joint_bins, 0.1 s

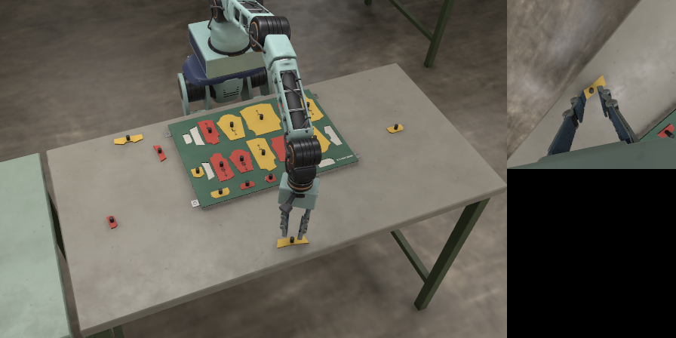R joints 0 67 -11 46 8 63 26, 733 -63 44, 8 -6 -99, -55 -84 0, 30. Torso joints 397. Base. Camera 1440 -466 1222, -61 24 -76, 35 94 2

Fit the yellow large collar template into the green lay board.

128 128 128 128 128 128 128 55 128 128 128 128
